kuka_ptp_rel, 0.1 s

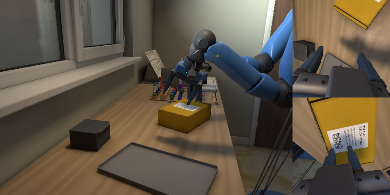R joints -39 28 82 -2 -107 -43, 491 106 128, 4 0 -100, 99 -16 4, 32. L joints 22 3 126 13 -106 -93, 478 324 190, 42 -6 -91, -89 -23 -39, 90. Torso joints 662. Base. Camera 143 1094 414, 51 -82 -27, -85 -53 1

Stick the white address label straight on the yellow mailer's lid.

R: PTP_REL {A1 -0.27, A2 -4.08, A3 7.42, A4 -1.80, A5 -1.00, A6 1.64}
R: GRIP(62.3)
L: PTP_REL {A1 0.02, A2 0.13, A3 -0.31, A4 0.01, A5 0.10, A6 -0.04}
